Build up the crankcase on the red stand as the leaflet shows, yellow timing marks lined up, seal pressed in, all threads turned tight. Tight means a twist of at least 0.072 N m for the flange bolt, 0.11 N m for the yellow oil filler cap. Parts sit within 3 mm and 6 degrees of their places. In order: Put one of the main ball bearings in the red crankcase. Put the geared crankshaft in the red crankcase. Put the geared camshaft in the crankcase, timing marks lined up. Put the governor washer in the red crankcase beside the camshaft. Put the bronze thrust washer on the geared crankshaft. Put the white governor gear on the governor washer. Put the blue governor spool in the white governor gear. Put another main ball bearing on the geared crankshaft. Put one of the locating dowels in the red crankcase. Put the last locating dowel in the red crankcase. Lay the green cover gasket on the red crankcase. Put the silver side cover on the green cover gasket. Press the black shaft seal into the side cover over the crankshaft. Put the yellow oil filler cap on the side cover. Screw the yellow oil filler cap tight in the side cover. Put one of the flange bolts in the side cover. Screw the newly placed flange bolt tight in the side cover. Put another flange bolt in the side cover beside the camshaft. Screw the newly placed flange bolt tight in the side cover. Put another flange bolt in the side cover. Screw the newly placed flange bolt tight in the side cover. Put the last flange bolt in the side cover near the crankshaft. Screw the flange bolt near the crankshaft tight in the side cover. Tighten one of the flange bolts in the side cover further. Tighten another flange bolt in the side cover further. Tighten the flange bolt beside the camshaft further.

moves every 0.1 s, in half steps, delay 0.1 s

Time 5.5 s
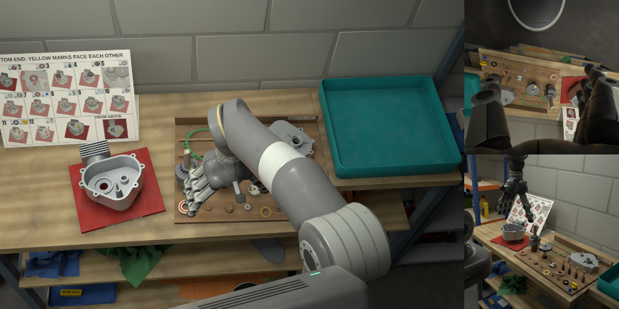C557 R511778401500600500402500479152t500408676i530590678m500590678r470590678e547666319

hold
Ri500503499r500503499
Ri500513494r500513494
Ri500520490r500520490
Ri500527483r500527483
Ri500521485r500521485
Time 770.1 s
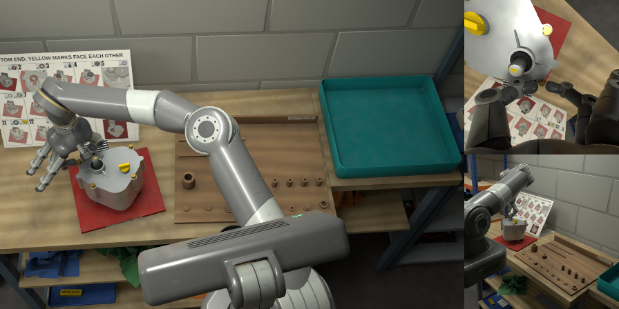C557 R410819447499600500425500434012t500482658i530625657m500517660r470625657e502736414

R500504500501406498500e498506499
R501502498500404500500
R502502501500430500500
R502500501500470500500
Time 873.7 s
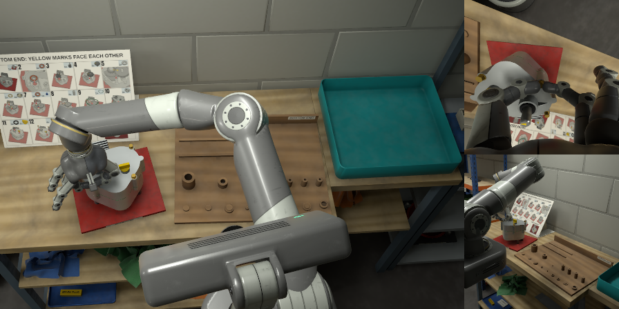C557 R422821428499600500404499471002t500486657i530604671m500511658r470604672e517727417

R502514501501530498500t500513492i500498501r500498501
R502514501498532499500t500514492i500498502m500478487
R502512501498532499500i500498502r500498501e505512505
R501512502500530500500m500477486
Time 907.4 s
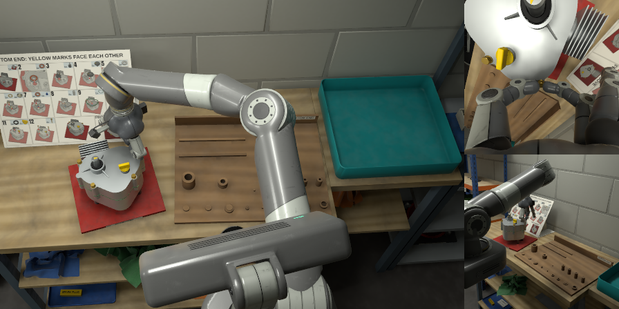C557 R444820461500600500443500582005t500484657i530614666m500512659r470614666e532729421

R500516500500512500500i500501499m500487494
R500516500498522499500t500509497i500499500m500486494r500499501
R500516500498528499500i500497502m500486493
R500514500500532500500
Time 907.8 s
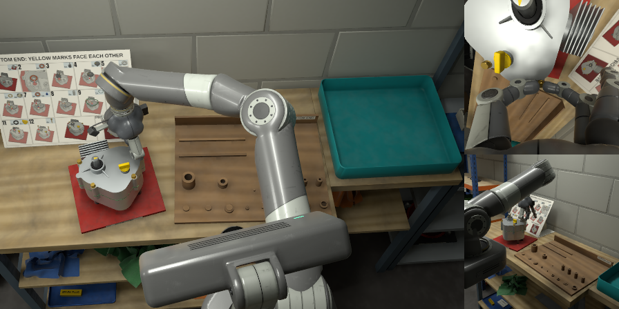C557 R444820461500600500456500590005t500484657i530612667m500512659r470613667e532729421

R500514500500532500500t500510496i500496502m500484492r500501499
R500516500498530499500
R500514500498530499500t500511495i500498501m500483491r500501499e499510504
R500514500501530498500i500499501m500482491r500498501e501512504
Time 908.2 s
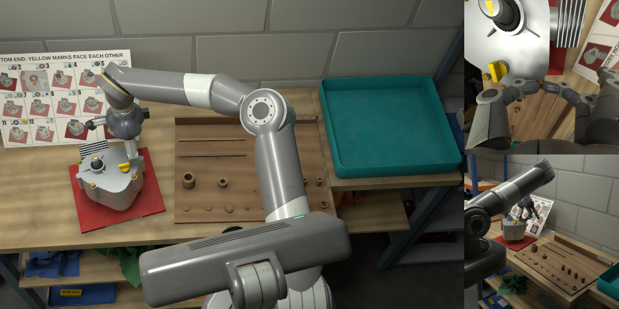C557 R444820461500600500478500598004t500484657i530608669m500512659r470614666e531729421

R500514500500530500500i500498501m500481490r500496502e501508504
R500514500500532500500t500512495i500498502r500496503e501506502
R500514500498532499500t500513494i500498502m500480489r500495503
R500516500498530499500
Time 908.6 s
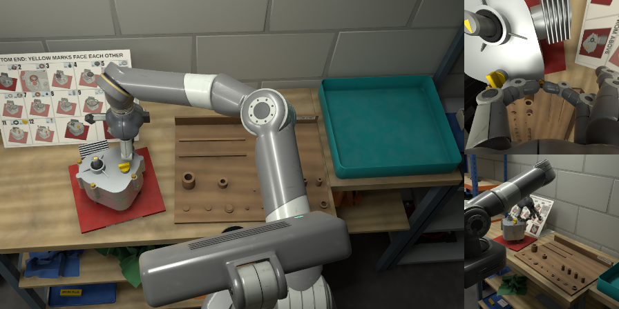C557 R444820461500600500502500600004t500484657i530607670m500512659r470609669e532729421

R500516500500530500500t500513493i500498501m500479488
R500516500500530500500t500514493i500499500m500478487r500497502
R500516500498530499500
R500514500499530498500i500498501m500477486r500496502
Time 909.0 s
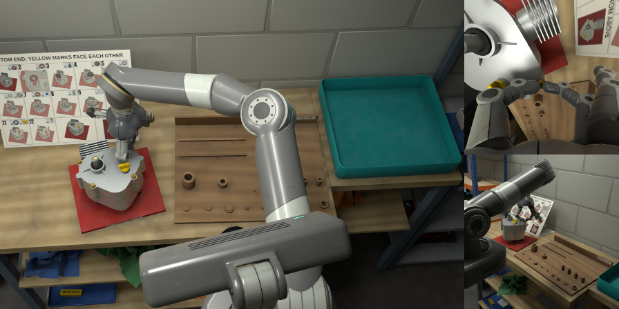C557 R444820461499600500525500597004t500485657i530605671m500512659r470605672e532728421

R500514500501520498500
Rt500515492i500496502m500475485
Rt500516491r500498501
Ri500497501m500474484
Rt500513493m500478487
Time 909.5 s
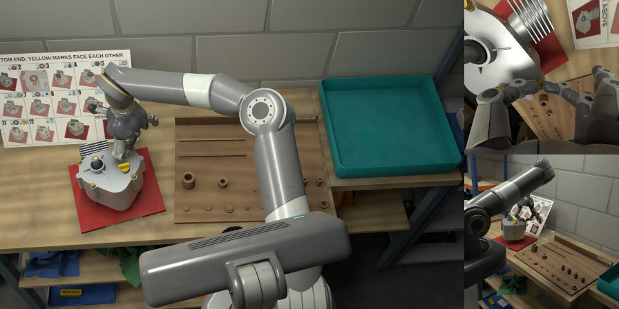C557 R444820461500600501533499594004t500485657i530600674m500512659r470601673e531728421

R500508500498498499500t500505498i500501500m500491496r500500499
R500502500498496499500t500499500m500500501r500501499
R500498500500494500500t500498500m500502500
R500494500500492500500t500497500m500503500r500501500
R500494500
